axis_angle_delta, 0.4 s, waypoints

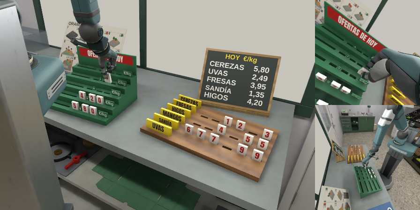R 509 -127 169, 7 12 -99, 87 -49 0, 0, tips 16 36 124, 16 56 126, 6 44 66. Base. Camera -441 -326 567, 87 -1 -49, 0 -100 2

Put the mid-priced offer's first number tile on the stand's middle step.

position: 3.4 8.7 -2.2; rotation: 0.71 -0.60 0.36 7.5; thumb: 0.1 0.6 -0.2; index: 0.1 -0.6 -0.2; middle: 0.0 0.0 0.0
base: 0.0 0.0 0.0
